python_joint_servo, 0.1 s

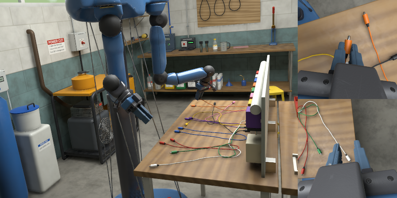R joints 52 -9 129 40 -99 -56, 392 -388 252, 65 20 -73, 30 -95 0, 28. L joints 42 -9 106 -25 -112 117, 199 443 99, -46 12 -88, 24 97 1, 14. Torso joints 841. Base. Camera 1161 -1352 681, -59 76 -27, 80 59 -10
right.servo_j([0.914, -0.159, 2.246, 0.703, -1.726, -0.972])
right.gripper.move(0.028)
left.servo_j([0.740, -0.158, 1.857, -0.440, -1.949, 2.047])
left.gripper.move(0.014)
torso.move(0.841)
base.move(0.000, 0.000, 0.000)

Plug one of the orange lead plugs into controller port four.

right.servo_j([0.915, -0.159, 2.245, 0.703, -1.726, -0.973])
left.servo_j([0.576, -0.173, 1.918, -0.488, -1.950, 1.906])
left.gripper.move(0.000)
